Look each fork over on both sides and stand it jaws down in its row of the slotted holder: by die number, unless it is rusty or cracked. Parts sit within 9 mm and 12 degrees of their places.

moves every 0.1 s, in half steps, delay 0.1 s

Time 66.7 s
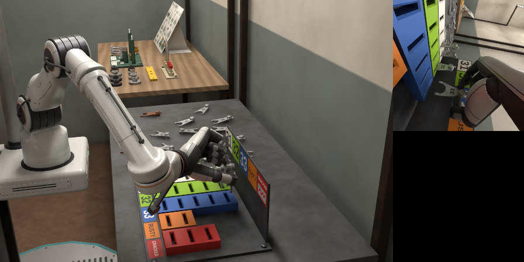C523 R520637517588542523484481597007t525546654i526584657m509564589r486561579l469560572e415565543

R490514500
R494508499
R496504501
hold
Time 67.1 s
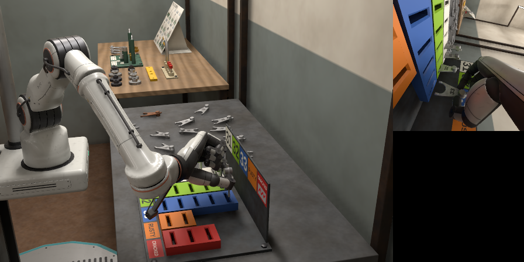C523 R518640517588541523483482597007t525546654i526584657m509564589r486561579l469560572e414566542

hold
R498498500
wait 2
R498500502
R498506502498498498500
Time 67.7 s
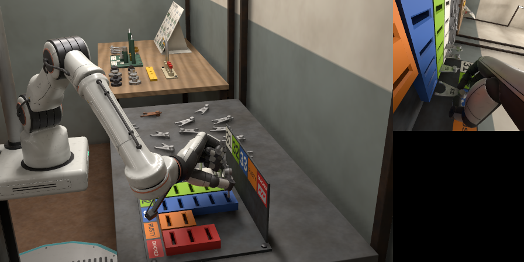C523 R518640517588542523483482597007t525546654i526584657m509564589r486561579l469560572e414566542

R498510502
R498508502
R498508502
R498508500
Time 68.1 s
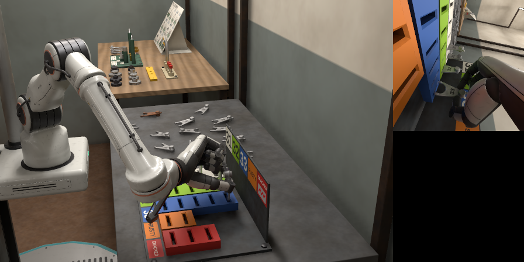C523 R518643517588541523482483597007t525546654i526584657m509564589r486561579l469560572e415567541

R498508500
R498508500
R498510502
R498510502
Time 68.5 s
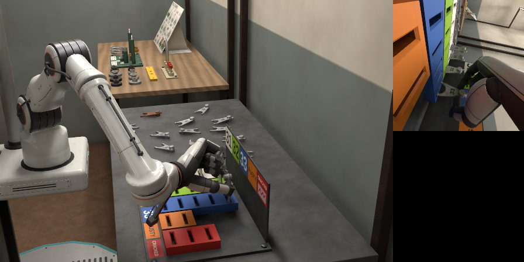C523 R518645517588541523482483597007t525546654i526584657m509564589r486561579l469560572e415568541

R498508502
R498508502
R498508500
R498506500
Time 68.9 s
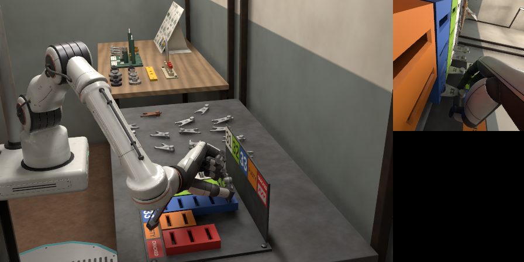C523 R518647517588541523482483597007t525546654i526584657m509564589r486561579l469560572e416569540

R498502500
R498500502
hold
hold
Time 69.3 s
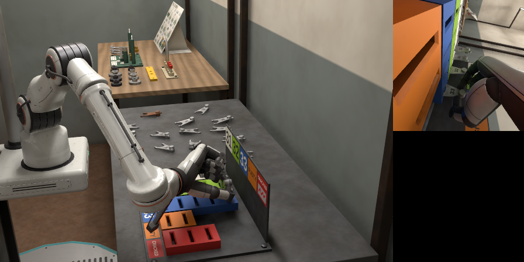C523 R518648517588541523482483597007t525546654i526584657m509564589r486561579l469560572e416570540

R498500502t501506498i501494498
Rt500500501i500499500
Rt500499500i500501500
Rt500498500i500501500
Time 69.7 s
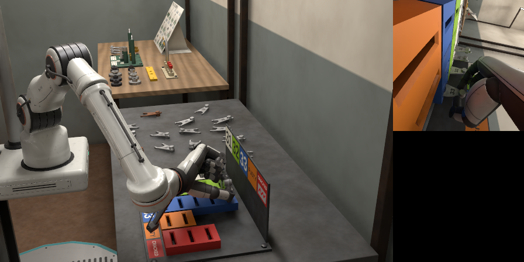C523 R518649517588541523482483597008t525545655i525585657m509564589r486561579l469560572e416569540

Rt500498499i500502499
Rt501497499i500502499
Rt500492501i499510499m500499506r500497504l501498504
R496494501t498488503i498515500m500499508r500496505l500498504
R485484497t498490502i498513501m500501510r500497509l501497508
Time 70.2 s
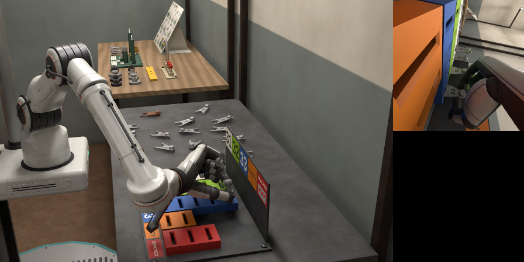C523 R518649517588541523482483597014t525540654i525589656m509563590r486561580l469559573e416570540

R473470499500500502500t499495500m500500509r500499505l501499504
R467446517498502513500m500499508r500500504
R467426541496502523500r500500503l500500502
R487416570490500533500m500499503
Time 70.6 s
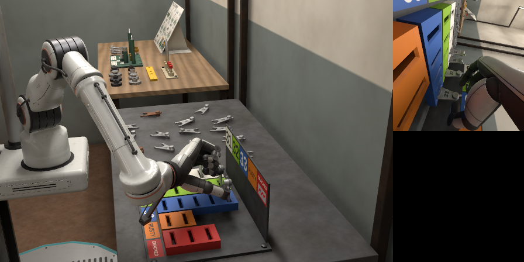C523 R513643518587545523484482597030t523531656i523602657m509562602r486557588l469557579e412563543

R510416592485496538500r500500503l500500502
R531418604479492539500m500500501r500500503l501500502
R539422604474488536500r500500503l501500502
R548434607476488535500
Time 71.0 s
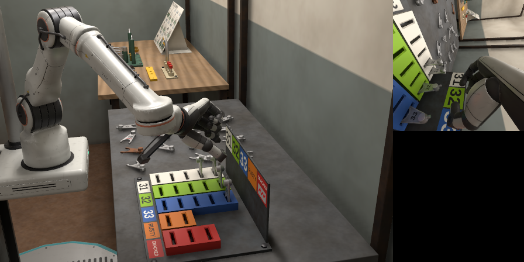C523 R514627535572567518486489598029t523531656i523602657m509561605r486557592l469557582e408548561

R551452612480492535500l500499502
R550480618487498535500
R546504619491502538500l501499501
R539528615498506539500
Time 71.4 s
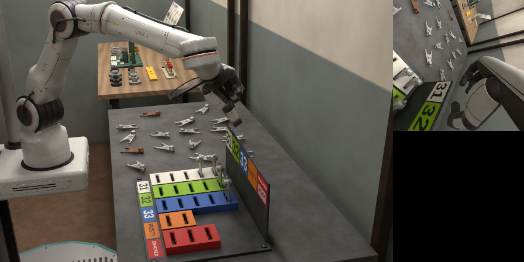C523 R524618558549587509482501598029t523531656i523602657m509562605r486557594l469556584e414546573

R533544612502510540500
R526554611504514540500
R524560607504516540500
R521564604504518540500
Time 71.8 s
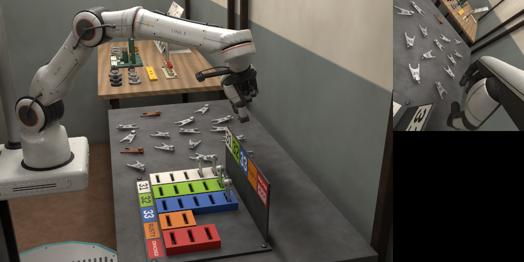C523 R530627583520598505489498599029t523531656i523602657m509562605r486557594l470555584e428554579

R518566600504518540500
R518568600502518538500
R518570600501520536500
R518570598501518535500
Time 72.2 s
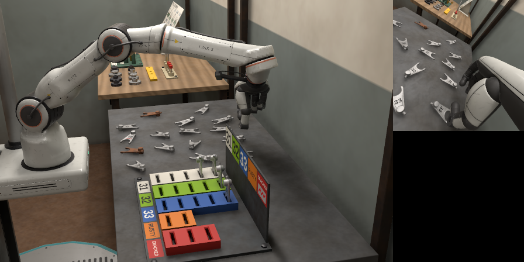C523 R533641605490599504504496600029t523531656i523602657m509562605r486557594l470555584e442568586

R517564586500516531500
R512550561500510520500
R507536535502506510500
R503516514
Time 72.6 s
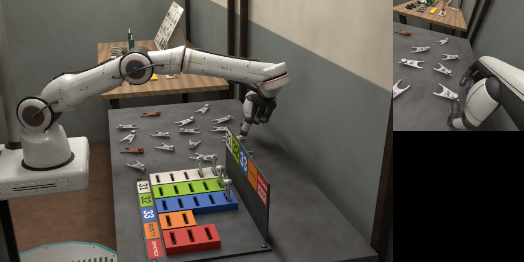C523 R536655624467594505515500599029t523531656i523602657m509562605r486557594l470555584e453586593

hold
hold
hold
R498498500
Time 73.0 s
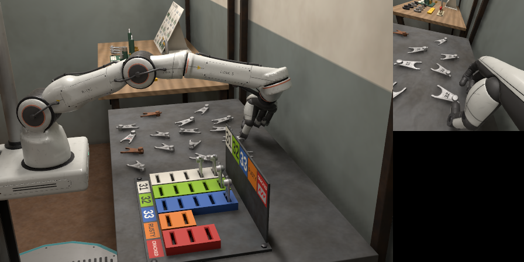C523 R536658626466594506517499599029t523531656i523602657m509562605r486557594l470555584e454588594

R498498500
R496502499t501505499i501495499
R491512498
R485520497t500504499
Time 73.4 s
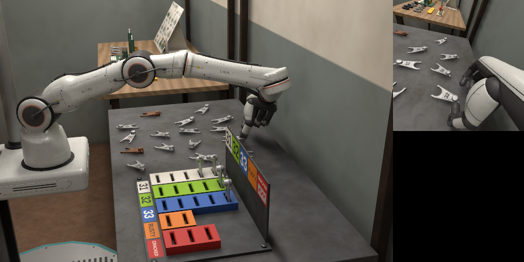C523 R536658626466594507517499599028t524532655i523601657m509562605r486557594l470555584e454588594

R483528497498500500500t500503500i500495500
R485526499t500505500i500495500
R490522500i500495500
R494512499i501495500
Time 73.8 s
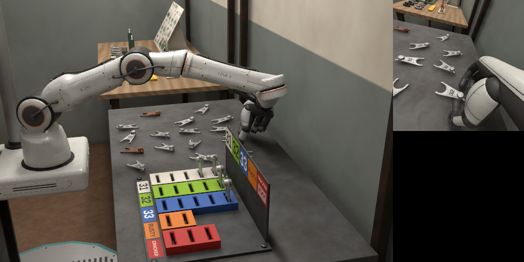C523 R533664625466594506517500599020t524537655i524595657m509562605r486557594l470555584e453585594

R496504501t500502500i500495500
Rt500502500i500495500
Rt500503500i500495500
Rt500503500i500495500
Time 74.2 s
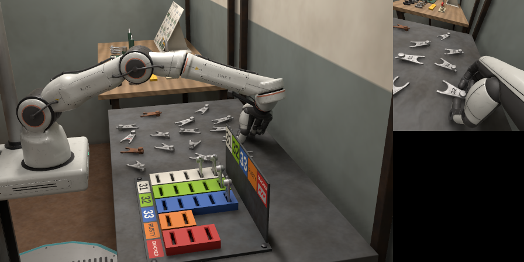C523 R532666626466594506517500599013t524541655i525589657m509561605r486557594l470555584e452584594

Rt500504500i501495500
R498498498t500500499i500499500
Rt501503498i501496497m500500499r500500499l500500499
Rt501507497i501492496m500500496r500500496l500500497
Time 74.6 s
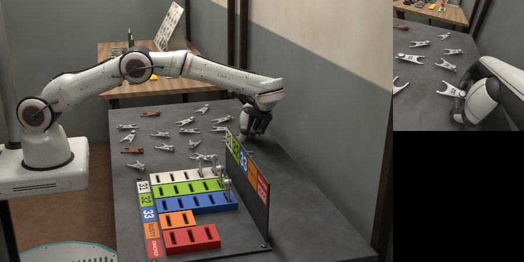C523 R532665626466594506517500599009t524543655i525586658m509561605r486557594l470555584e452584594

Rt501511496i502489494m500500495l501500496
Rm500500495r500500496l501501496
Rt501511496i502489496m500500495r500500496l501501496
Rm500500496r500500496
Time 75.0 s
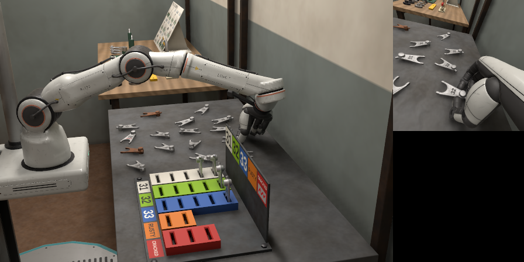C523 R532666625466594506517500599007t524544654i525584656m509562600r486557590l470556581e452584594

Rm500500496r500501496l500501497
Rm500500496r500501496l500501497
hold
Rm500500496r500501496l500501497
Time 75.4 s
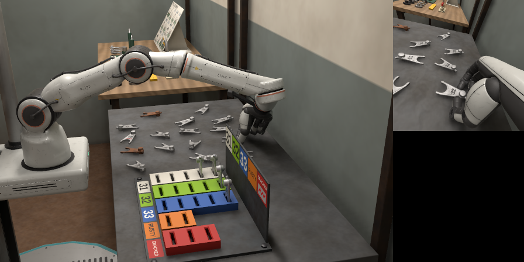C523 R532666625466594506517500599007t524545654i525584657m509562595r486558585l470557576e452584594

hold
R498496498m500501497r499501497l500501498
hold
Rm500502498r499502498l500501499
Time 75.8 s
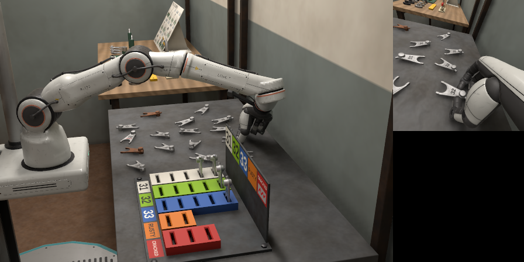C523 R532665625466594506516500599007t524545654i525584657m509562591r486559581l469558573e452584594

hold
R500496498
R500486490501498494500
R502472479502496487500
R508452460499496476500
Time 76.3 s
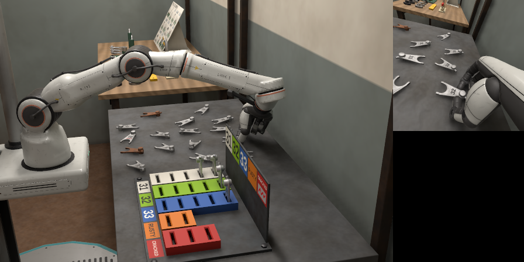C523 R533665624468594506516499599008t524545654i525584657m509564589r485560580l469559572e452583593

R515442442499496464500
R516430436499498455500
R516430436498504451500
R512430436498508451500
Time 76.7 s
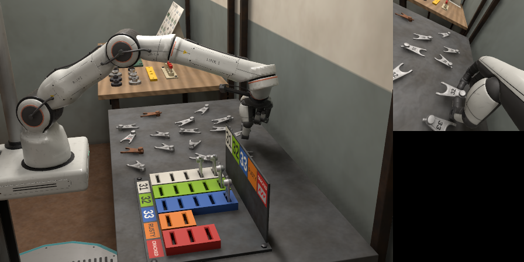C523 R537653613492600505513496599008t524545654i525584657m509564589r485560580l469559572e443568589

R505430434498510451500
R499432433501512453500
R494436430501512455500
R489438425503512455500
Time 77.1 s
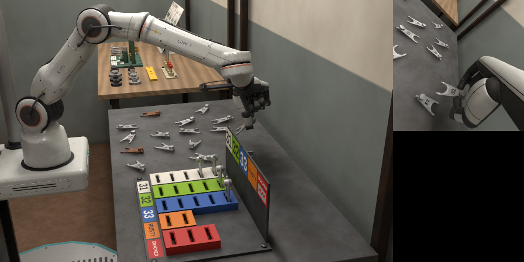C523 R541639599528596505518490598008t524545654i525584657m509564589r485560580l469559572e425550585

R487444425503510455500
R486448419501510455500
R486450419502510457500
R486450419501508455500
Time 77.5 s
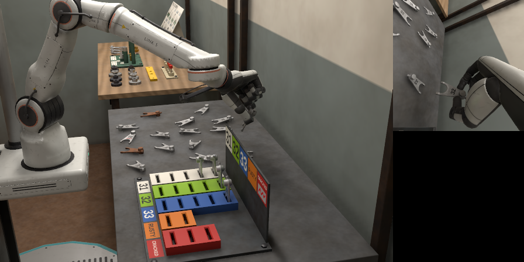C523 R540625583559580503521481596008t524545654i525584657m509564589r485560580l469559572e409541583

R488452419501508453500
R492456418501510453500
R496458417498510451500
R498464419496510450500
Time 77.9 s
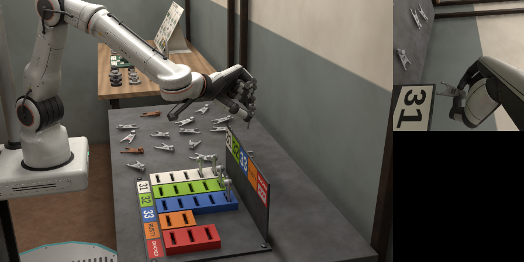C523 R539614565583555499520472594008t524545654i525584657m509564589r485560580l469559572e402539580

R498474419494510450500
R501494424495510452500
R502512436495510456500
R499520453493510467500
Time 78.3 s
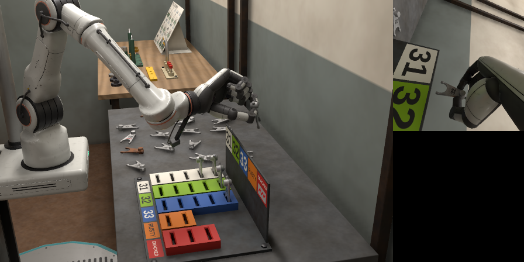C523 R540606546597521491516468593008t524545654i525584657m509564589r485560580l469559572e404542572

R494516471494510481500
R494506489496506491500
Rt503510496i502489494r500501499
R499500504500500500500
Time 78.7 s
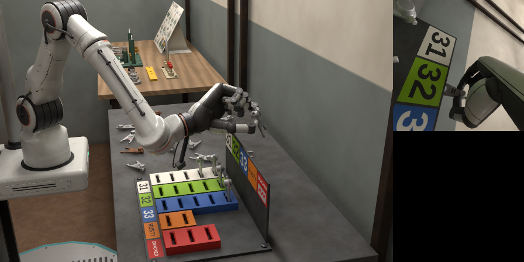C523 R539609538599504484516469594008t524545654i525584657m509564589r485560580l469559572e409546567

hold
R498498502
hold
hold
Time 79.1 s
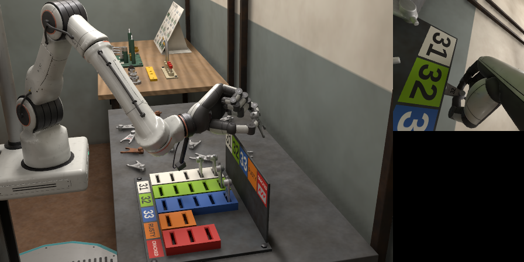C523 R539609539599504484516469594008t526544654i525584656m509564589r486561579l469559572e409546567

R498498502
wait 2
Rt500511497i502490495
hold
R492492502500498500500
R479482498498496502500
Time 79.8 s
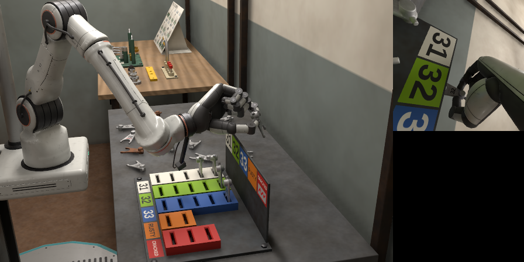C523 R539609539599504484516469594008t525545655i526584656m509564589r486561579l469559572e409546567

R462472493494490509500
R441468489487480519500
R425476484483472526500
R415494482479466529500
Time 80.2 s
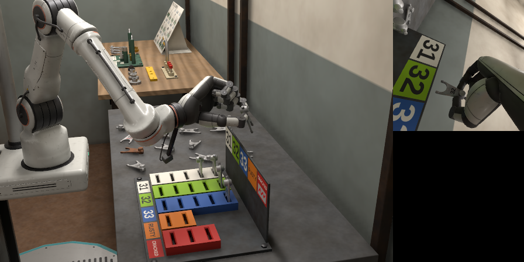C523 R529604538599513494509476597008t525545655i526584656m509564589r486561579l469559572e403543568

R417522482478466531500
R423546483480468531500
R434570485481470528500
R449588488484474524500
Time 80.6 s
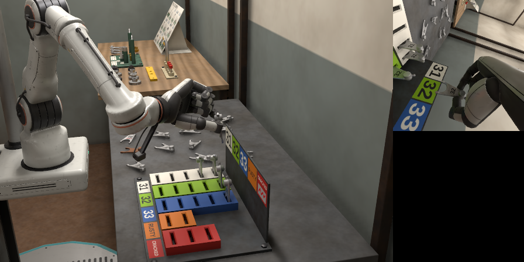C523 R512612535593534514488491599008t525545655i526584656m509564589r486561579l469559572e399542565

R464600493489482516500
R477604496494490509500
R485588499
R492562500
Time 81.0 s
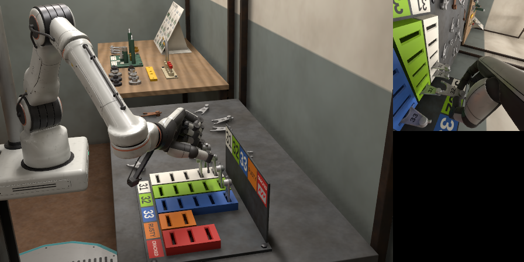C523 R504634534587544522477496597008t525545655i526584656m509564589r486561579l469559572e403547558

R496534501
R498512502
hold
hold
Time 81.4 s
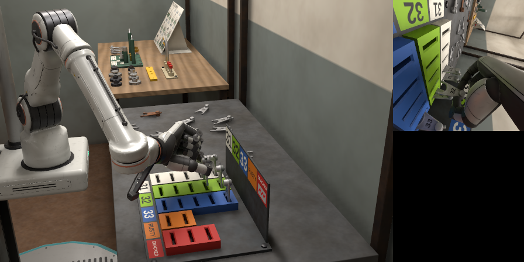C523 R504640533587544522477496597008t525545655i526584656m509564589r486561579l469559572e405550555

R498498502498500502500
R501502504499504506500
R501506504500506508500
R501508504499506506500
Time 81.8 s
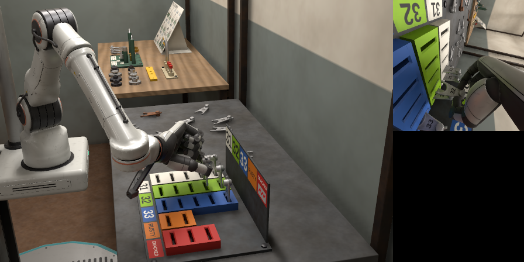C523 R504641534586547520479496598008t525545655i526584656m509564589r486561579l469559572e405550555

R500508502
R498508500
R496508501
R498508502
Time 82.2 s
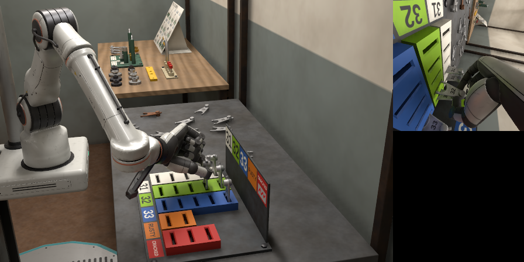C523 R504644534585549518481496598008t525545655i526584656m509564589r486561579l469559572e405550556

R498510502
R498510502
R498510500
R498510500
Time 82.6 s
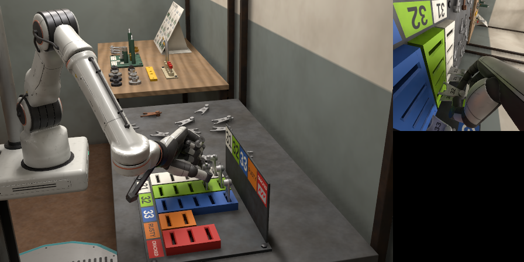C523 R504646534585548519481495598008t525545655i526584656m509564589r486561579l469559572e406550555

R498508500
R498508502
R498508502
hold
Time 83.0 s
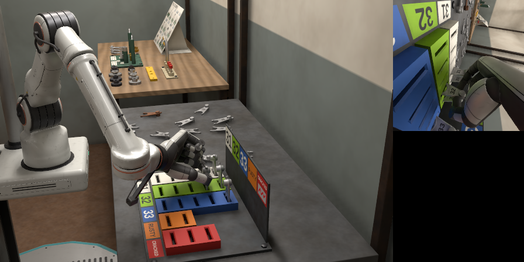C523 R504648534585548519481496598008t525545655i526584656m509564589r486561579l469559572e407551554

hold
hold
R500500500t500507497i501493497
Rt500502499i500498499
R498500502t500499500i500501500
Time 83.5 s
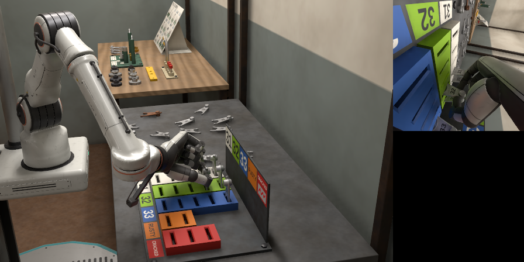C523 R504649534585549518481496598008t525544655i525584657m509564589r486561579l469559572e407552554

Rt500499500i500501500
R498498502t500498500i500502500
Rt501498500i500502500
Rt500493500i499509499m500499504r500499502l500499502
R498496500t499489500i498513499m500498509r501495505l500499505
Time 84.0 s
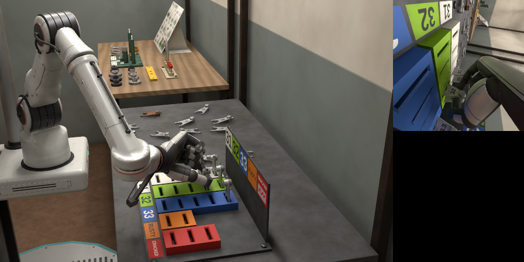C523 R504649534585549519481496598012t525542655i525587657m509564589r486561579l469559572e407552554

R487486498t498490502i498513500m500497511r500497509l500498506
R473472499t499495501i499508501m500499510r500499505l502496506
R458454516499498504500t499499500m500500507r500500504l501498506
R451444540496498511500m500501505r500501505l501499505
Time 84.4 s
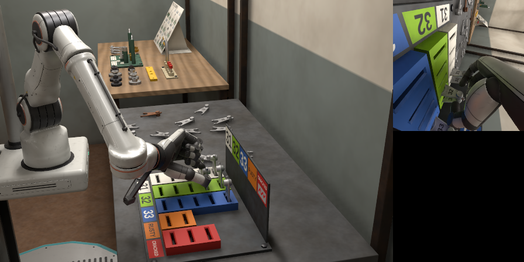C523 R502646533585549518481496598028t524531656i523601657m509561600r486557587l469557579e405550555

R464454575491496524500
R480470602487492535500r500500503l501500502
R493482618485490540500r500500503l501500501
R497486619487492539500r500499502
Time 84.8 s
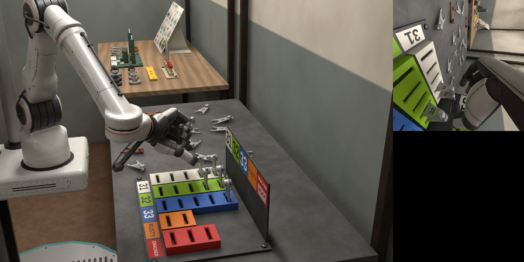C523 R494638548576563517479499598029t523531655i523602657m509562605r486558592l470556584e396539570

R500490620489492537500l500500501
R500494620491492535500
R502498622490492533500
R502500622492494530500
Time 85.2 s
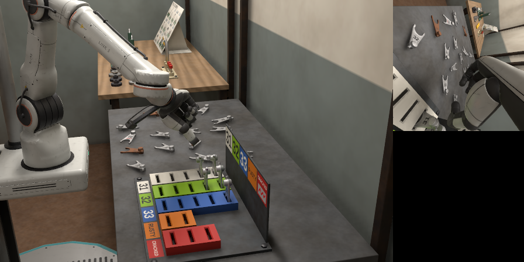C523 R492637573554583513474502597029t523531655i523602657m509562605r486557594l470556585e392535584

R504502624491494528500
R504504620493494528500
R504506620493494528500
R506508621493494528500
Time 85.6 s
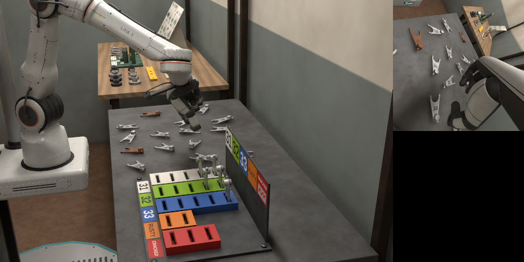C523 R492639599534594507470504595029t523531655i523602657m509562605r486557594l470556585e394535591

R505510619493494528500
R506514623494494530500
R506516621492494530500
R507518619492494530500
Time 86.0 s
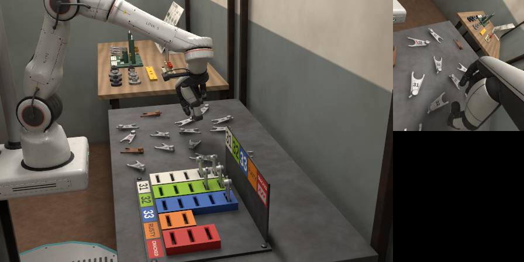C523 R492641625512599500465504594029t523531655i523602657m509562605r486557594l470556585e405538597

R507520617492494532500
R507522615492494532500
R506526611491494535500
R505530605491494535500
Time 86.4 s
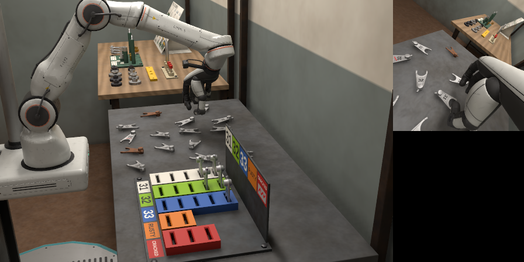C523 R493646650488599491460503592029t523531655i523602657m509562605r486557594l470556585e423548608

R503538597492494532500
R499542586493496528500
R495540556495498517500
R495534527500498508500
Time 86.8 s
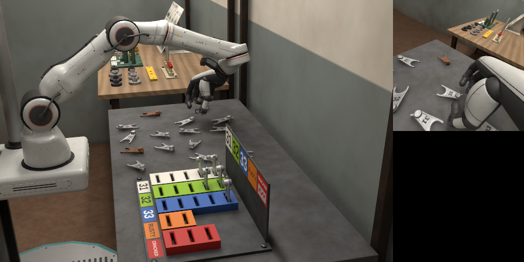C523 R492653671465592482455501589029t523531655i523602657m509562605r486557594l470556585e439568622

R495518507502500502500
hold
R500496498
hold
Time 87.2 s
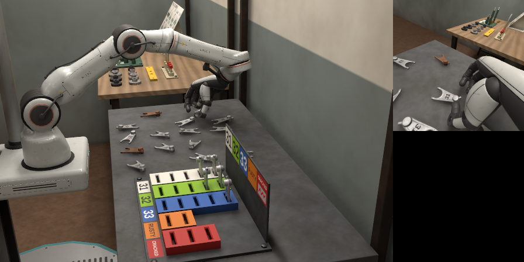C523 R491658675462591481455500589029t523531655i523602657m509562605r486557594l470556585e442573624

hold
hold
R499498494
hold
R499498494
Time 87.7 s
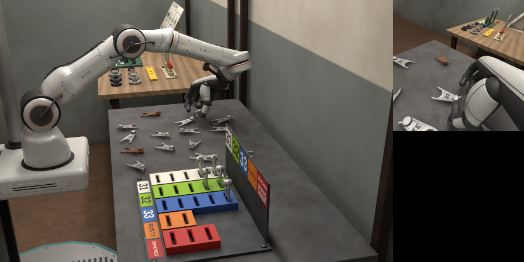C523 R492658674462591481455500589029t523531655i523602657m509562605r486557594l470556585e442573624

hold
hold
hold
R495506497t501505499i501495499
R493516493500502500500
